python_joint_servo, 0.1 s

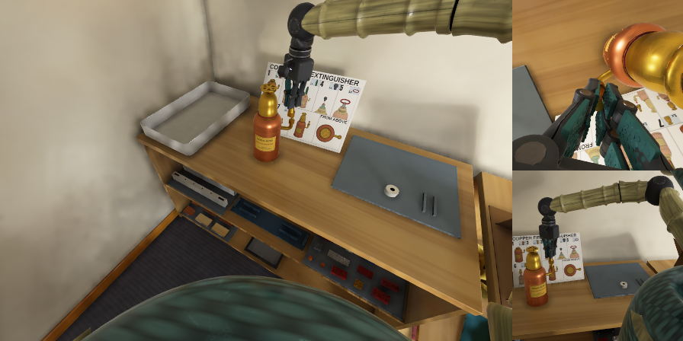R joints 120 17 60 83 -58 -75 -75, 815 23 264, 0 0 -100, 78 63 0, 8. Torso joints 570. Camera 128 15 657, 66 13 -74, 20 -98 0
arm.servo_j([2.100, 0.291, 1.041, 1.455, -1.007, -1.315, -1.302])
arm.gripper.move(0.008)
torso.move(0.570)

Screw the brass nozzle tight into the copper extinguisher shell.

arm.servo_j([2.097, 0.295, 1.038, 1.452, -1.009, -1.313, -1.309])
arm.gripper.move(0.000)
